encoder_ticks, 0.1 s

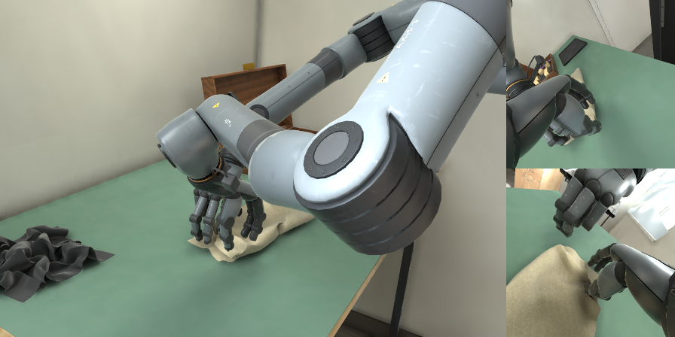R joints 60 23 -90 72 107 -26 -50, 503 100 801, -2 13 -99, 2 99 13, 38, tips 15 36 123, 28 91 125, 6 90 125, -14 43 56. L joints 7 46 -31 111 77 -73 -66, 407 166 845, -1 0 -100, 16 99 -1, 36, tips 17 -20 124, 26 -73 124, 6 -73 125, -13 -40 67. Torso joints 761. Base. Camera 42 745 1224, 48 -81 -34, -85 -52 4
2736,2306,1030,2871,3266,1751,1480,38,15,36,123,28,91,125,6,90,125,-14,43,56,2129,2576,1696,3306,2922,1221,1295,36,17,-20,124,26,-73,124,6,-73,125,-13,-40,67,761,0,0,2048

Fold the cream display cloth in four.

2782,2307,955,2893,3247,1820,1589,40,15,35,124,28,90,125,6,91,125,-13,43,56,2129,2576,1695,3305,2921,1221,1294,36,17,-20,124,26,-73,124,6,-73,125,-13,-40,67,761,0,0,2048
